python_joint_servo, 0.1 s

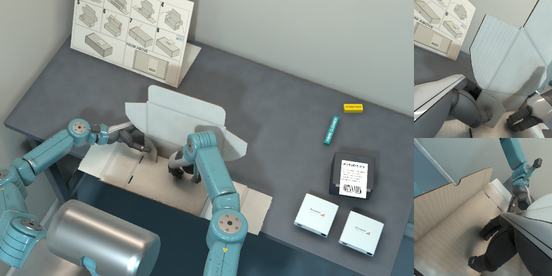R joints 90 -13 -87 36 93 -68 -53, 562 94 826, 10 -26 -96, -12 96 -27, 50, tips 15 14 125, 21 79 125, 4 79 125. L joints 44 51 -43 73 135 -42 1, 583 245 847, -5 -96 -28, -99 1 15, 17, tips 15 -34 123, 21 -65 125, 4 -66 124. Torso joints 231. Base. Camera -143 -414 2454, 44 28 -85, 51 -86 -1
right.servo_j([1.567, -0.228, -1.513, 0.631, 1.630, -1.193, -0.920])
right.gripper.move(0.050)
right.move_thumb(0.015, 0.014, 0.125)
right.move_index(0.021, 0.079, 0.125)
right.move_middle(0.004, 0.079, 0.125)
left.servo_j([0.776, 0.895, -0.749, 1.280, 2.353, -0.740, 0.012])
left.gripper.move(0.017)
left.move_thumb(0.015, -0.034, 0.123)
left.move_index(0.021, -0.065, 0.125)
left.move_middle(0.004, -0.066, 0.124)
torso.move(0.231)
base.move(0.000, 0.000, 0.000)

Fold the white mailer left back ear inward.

right.servo_j([1.549, -0.254, -1.538, 0.584, 1.609, -1.185, -0.930])
right.gripper.move(0.061)
right.move_index(0.020, 0.102, 0.124)
left.servo_j([0.743, 0.879, -0.727, 1.293, 2.405, -0.703, -0.102])
left.gripper.move(0.006)
left.move_thumb(0.016, -0.041, 0.120)
left.move_index(0.021, -0.056, 0.122)
left.move_middle(0.004, -0.062, 0.124)
torso.move(0.229)
